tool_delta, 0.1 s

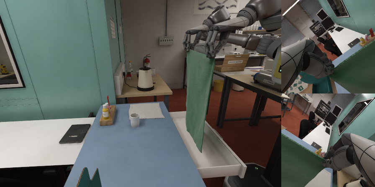R 273 72 846, -26 96 0, -96 -26 -1, 0, tips 17 44 135, 25 56 136, 5 53 136, -11 51 132. L 277 71 582, -26 96 -1, 96 26 2, 0, tips 17 -43 135, 25 -54 136, 6 -54 137, -11 -51 132. Base. Camera 1381, -2 36 93, 100 4 0

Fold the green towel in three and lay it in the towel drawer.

R499503503500500500500t505537482i495478490m500489493r500500500 L500497503500500500500t505464482i495520490m499513492r500499500 B491501500
